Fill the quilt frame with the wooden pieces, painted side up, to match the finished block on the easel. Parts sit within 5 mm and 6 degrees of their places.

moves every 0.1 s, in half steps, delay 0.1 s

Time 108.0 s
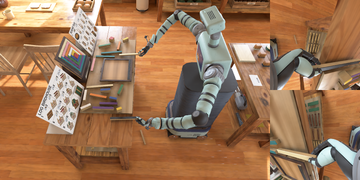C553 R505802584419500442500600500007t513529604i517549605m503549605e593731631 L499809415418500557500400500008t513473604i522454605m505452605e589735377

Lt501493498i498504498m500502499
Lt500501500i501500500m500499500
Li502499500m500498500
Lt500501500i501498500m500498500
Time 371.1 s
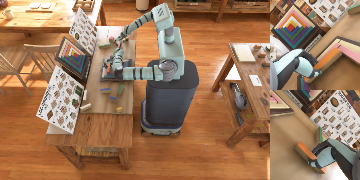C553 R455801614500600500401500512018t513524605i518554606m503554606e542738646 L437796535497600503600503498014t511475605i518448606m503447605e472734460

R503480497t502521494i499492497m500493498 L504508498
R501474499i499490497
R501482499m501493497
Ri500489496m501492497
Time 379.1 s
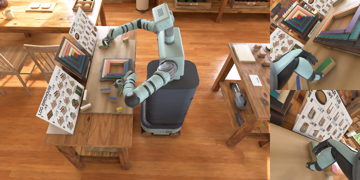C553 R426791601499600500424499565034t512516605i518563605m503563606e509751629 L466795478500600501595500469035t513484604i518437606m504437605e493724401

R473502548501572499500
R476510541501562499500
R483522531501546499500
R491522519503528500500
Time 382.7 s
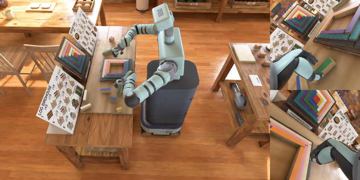C553 R452786558500600500408500540000t513534605i518546606m503545605e500758617 L466795478500600501595500469035t513484604i518437606m504437605e493724401

R451498577500538500500t500484500i500515500m500515500
R439502596500548500500m500511500
R437522605499552501500
R441538600500550503500
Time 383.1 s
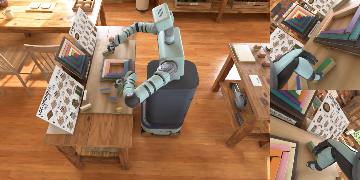C553 R440787577500600500425501566031t513518605i518561606m503561605e501754621 L466795478500600501595500469035t513484604i518437606m504437605e493724401

R453540579501538501500
R468530552501526501500
R486514528501514501500
hold
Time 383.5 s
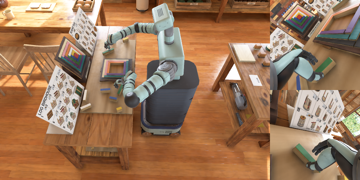C553 R431795592501600499445501583033t512516605i518562606m503562605e502756621 L466795478500600501595500469035t513484604i518437606m504437605e493724401

hold
hold
R501516499t500505500i500496500m500496500
R501532499t500506500i500494500m500495500
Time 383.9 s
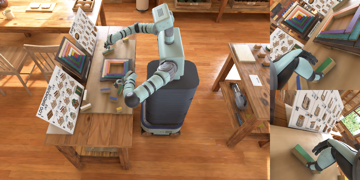C553 R431795593500600500445500584033t512516605i518562606m503562605e502756621 L466795478500600501595500469035t513484604i518437606m504437605e493724401

R504522498t500506500i500494500m500495500
R504504498t500505500i500494500m500495500
Rt500505500i500494500m500495500
Rt500504500i500494500m500495500
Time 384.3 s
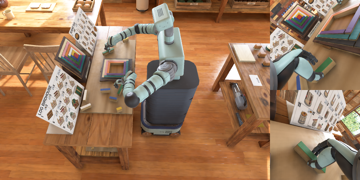C553 R431800592500600500445500584020t513523605i518555606m503556605e503758620 L466795478500600501595500469035t513484604i518437606m504437605e493724401

Rt500502500i500497500m500495500
Ri500497499m500499499
Rt501509498i499494498m500498499
Rt501516495i499490496m500497498
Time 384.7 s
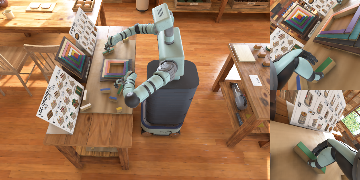C553 R431800592500600500445500584017t513523605i518552606m503553605e503758620 L466795478500600501595500469035t513484604i518437606m504437605e493724401

Rt502520493i499488496m500495498
hold
Ri499487496m500494498
R501490499
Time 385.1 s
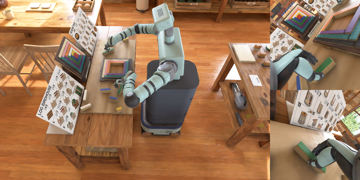C553 R431800592500600500445500584014t513526604i518553606m503553605e503758620 L466795478500600501595500469035t513484604i518437606m504437605e493724401

R505478494501498501500
R515464481501490501500
R536438446500474500500
R555422412499458499500
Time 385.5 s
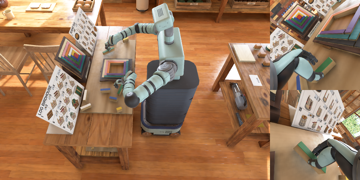C553 R433794589500600501440499580014t513526604i517553606m503553605e503757621 L466795478500600501595500469035t513484604i518437606m504437605e493724401

R567448394499450499500
R572480385500446500500
R574494383500444500500e489528471
R574498383500442497500e484534461
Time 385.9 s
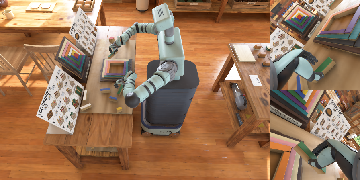C553 R447785565498600501414498551014t513526604i517552606m503553605e501755620 L466795478500600501595500469035t513484604i518437606m504437605e493724401

R574500383500442497500e481530453
R573500388499446499500e481530447
R559510408499456499500
R542522436499468499500
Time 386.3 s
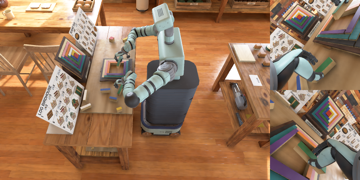C553 R462786541499600501401499512014t513526604i517552606m503553605e497762610 L466795478500600501595500469035t513484604i518437606m504437605e493724401

R524516465499482499500
R509504490
Rt501517494
R504498501499500499500
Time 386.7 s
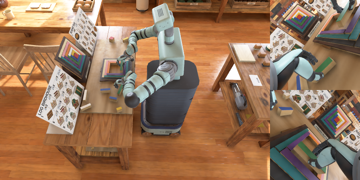C553 R466789534499600500400499501014t513526604i517553606m503553605e497767605 L466795478500600501595500469035t513484604i518437606m504437605e493724401

R504498501497500500500 L503500500t500497500i500504500m500502500
R502506504489500503500 L501516499t500495500i500506500m500505500
R500514508483498506500 L501530499t500495500i500506500
R503510511487498505500 L501520499497500500500t500495500i500506500m500505500
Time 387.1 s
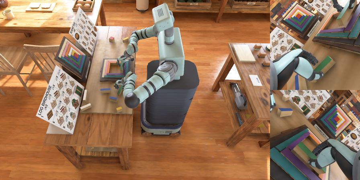C553 R466791535498600495400498501014t512526604i517552606m503553605e499768607 L466798478500600501595500469028t513481604i518441606m504440605e493726401

R503502511 L503504500t500496500i500506500m500505500
R503502503507500501500 Lt500496500i500506500m500505500
R503506494514500499500 Lt500496500i500507500m500505500
R504506493511500499500 Lt500501500i500502499m500505500
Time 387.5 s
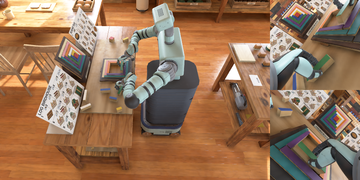C553 R466793536497600495400497500014t512526604i517552606m503553605e503769610 L466800477500600500595500469018t513477605i518447606m504446605e492728401

R506504497504500498500 Lt500501500i500501499m500505500
R503512500500500492500 Lt500494499i500505499m500500499
R500518500499500486500 Lt501486497i499509498m500501499
R500510500499500489500 Lt502480494i499513496m500503498
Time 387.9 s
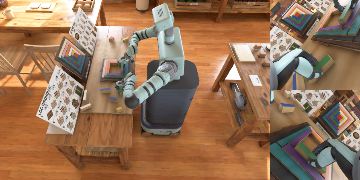C553 R467796535501600498400501500014t512526604i517552606m503553605e501770608 L466800477500600500595500469017t513478605i518449606m504448605e492728401

Lt502480494i499514495m500505498
L501496501i499515495m500506498
L501492501
L501482501
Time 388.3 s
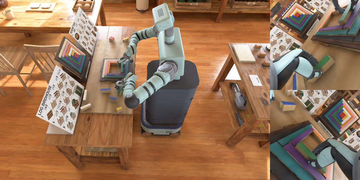C553 R466796535505600498400505500014t512526604i517552606m503553605e501770608 L466800478500600500595500469015t512476605i518450606m504448605e492728401

L503476500m500505498
L503482500
R503500500
hold
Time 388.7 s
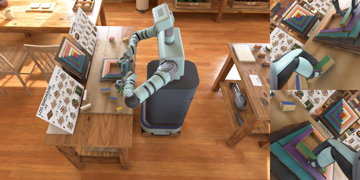C553 R466796535505600498400505500014t512526604i517552606m503553605e501770608 L466796477500600500595500469015t512476605i517450606m503449605e493725401

Rt501517495i500486495
hold
hold
L501496501
L500496503
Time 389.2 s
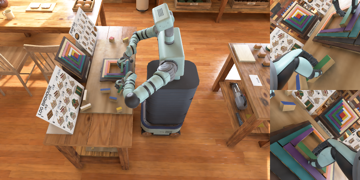C553 R466796535505600498400505500014t512526604i517552606m503553605e501770607 L466796477500600500595500469015t512476605i517450606m503449605e493725401

hold
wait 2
Rt500509498i500493498m500497499
Rt501500500i500499500m500499500 L502494504500502500500
Rt500499500i500501500m500501500 L495482520500514500500
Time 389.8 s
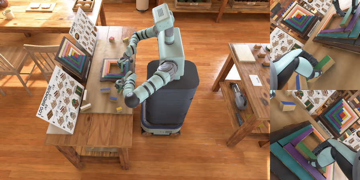C553 R466796535505600498400505500015t512526604i517552606m503553605e501770607 L466796478500600500595500469015t512476605i517450606m503449605e492725401

R504500501t500498500i500502500m500502500 L489468539500530500500
Rt500497500m500502500 L483452560500548500500
R504496501t500496500i500502499m500502499 L477446576501560499500e472454537
R503484500t500490500i500509499m500508499 L474462582503566500500e467462545
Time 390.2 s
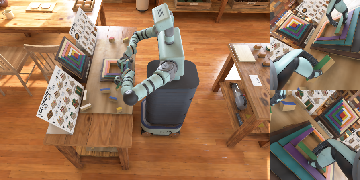C553 R466796535505600498400505500018t512525604i517555606m503556606e501770608 L463790486500600499586500449015t512476605i517450606m503449605e490721404

R503470506t501490500m501507499 L476484583501566501500
R503470530501508501500t501494500i500506500m501505500 L476494583500566500500
R503476559501518501500t501498500 L474496582501566499500
R504486593501526501500t500501500 L473496583503566500500i500515494m500504499
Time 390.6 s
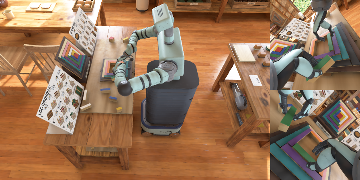C553 R467792538504600498400504503035t512515604i517563605m503562605e500767609 L457786504500600499551499414015t512476605i517450606m503449605e481714417

R507494620501532501500 L474496582501564501500
R507496628503536500500 L482504567501552501500
R507498628503536500500e579460577 L489514544503536500500
R506498627504536501500 L495510520503518500500
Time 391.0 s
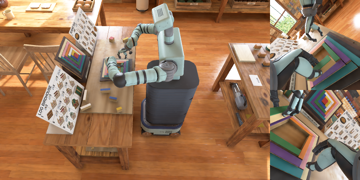C553 R468791562503600498403504526034t513516604i517563606m504563605e512760627 L452786521501600499507499400015t512476605i519450606m503448606e474719433

R506496627504538501500 L502500504501506501500
R506496627503538503500
R505498629503536503500
R505498629503536500500 L501498499
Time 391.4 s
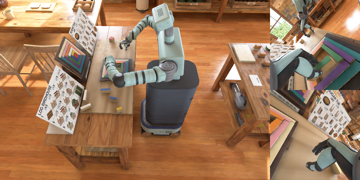C553 R469791591502600498414503552034t513516604i517563606m504563605e531747641 L451788524501600500498500400015t512476605i519450606m503448606e473723436

R505496629503536500500
R506496627503536503500
R506498621503536503500e539442508 Lt504481494m500505498
R506508597503530503500
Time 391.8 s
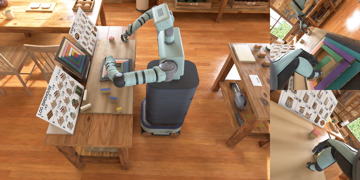C553 R470791620501600498432502573034t513516604i517563606m504563605e545729647 L451788524501600500498500400015t512476605i519450606m503448606e473723436

R506516568503520500500
R505512537503510500500
hold
hold
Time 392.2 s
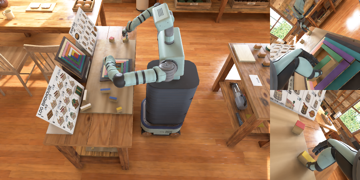C553 R471794636500600499444501583034t513516604i517563606m504563605e549725647 L451788524501600500498500400015t512476605i519450606m503448606e473723436

hold
hold
hold
L503498497
L504498496
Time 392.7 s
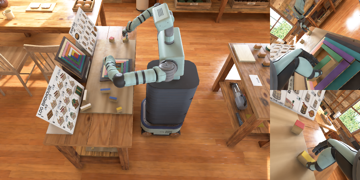C553 R471794636500600500444500583034t513516604i517563606m504563605e549725647 L451788524500600500498500400015t512476605i519450606m503448606e473723436

Lt505481494i498515494
L503496497
hold
L503498500500498503500
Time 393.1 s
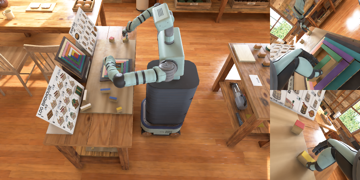C553 R471794636500600500444500583034t513516604i517563606m504563605e549725647 L451788524500600500498500400015t513477605i519450606m503448605e474723435

L506510500503492508500
L508520500506486514500
L511512499505490510500
L511502499
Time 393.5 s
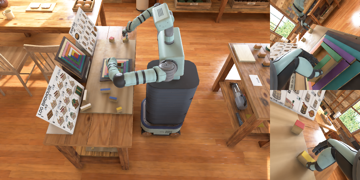C553 R471794636500600500444500583034t513516604i517563606m504563605e549725647 L452791524494600502505503400015t514477605i519450606m503449605e474721435

L506502497501500496500
L500504497501500490500t502481494i497516493
L500504497
L498506496499500499500
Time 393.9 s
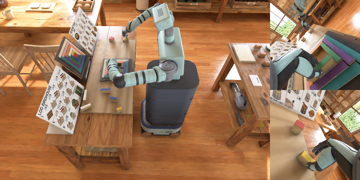C553 R471794636500600500444500583034t513516604i517563606m504563605e549725647 L452792524498600503506503400015t513477605i517450606m503449605e474723434

L500514497492500500500
L501522501484500499500
L500514500489500501500
hold
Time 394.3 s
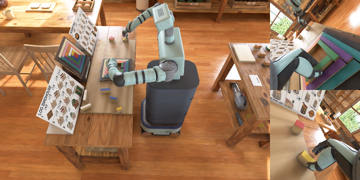C553 R471794636500600500444500583034t513516604i517563606m504563605e549725647 L452796524498600496505496400014t512477605i515450606m503449605e473723438

L500498497499498501500
hold
L501498496500500500500
hold
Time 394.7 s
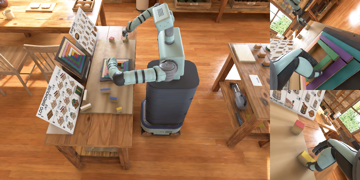C553 R471794636500600500444500583034t513516604i517563606m504563605e548725647 L452796524498600495506495400014t512477605i515450606m503449605e473723439

hold
L500500497498502496500
L499500499497506492500
L500498500495508490500
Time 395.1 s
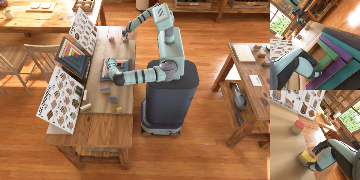C553 R471794636500600500444500583034t513516604i517563606m504563605e549725647 L452796524500600494504494400014t512477605i515450606m503449605e473723439

R501496499 L501498499498506490500
L501498499500504494500
hold
Lt501481494i502515494m501503499
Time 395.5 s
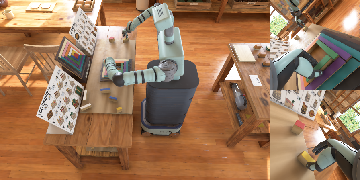C553 R471794636500600500444500583034t513516604i517563606m504563605e549725647 L452797524505600492499492400014t513477605i515450606m503449605e472726440

hold
L503498497t501486496i501512496m500502499
L503498494t501495499i498504498m499501499
L502498491t500501500i498500500m499500500
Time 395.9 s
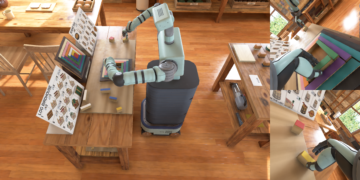C553 R471794636500600500444500583034t513516604i517563606m504563605e549725647 L452797524505600492500492400015t512477605i518450606m504448606e472726440

Lt500502500i499499500m500499500
Lt500502500i499498500m500498500
L501496499t501502500i499498500m500498500
L501492499t501505500i499493499m500495500
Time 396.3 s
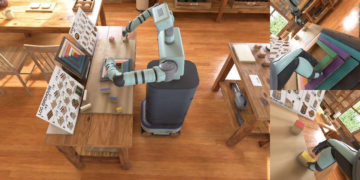C553 R471794636500600500444500583034t513516604i517563606m504563605e549725647 L452797523505600492500492400019t512479605i516447606m503447605e473726440

L501480499t501508500i500489499m500491500
L500470494500498500500t500505500
L485472478499484501500t500502500i501495500e502470489
L464478456500468503500i502499500
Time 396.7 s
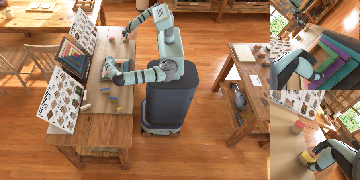C553 R471794636500600500444500583034t513516604i517563606m504563605e549725647 L451793522505600492502492400034t513485605i516437605m503438605e473724439

L443486432500452506500
L428494416500438508500
L422496407502432507500
L422496407500432506500
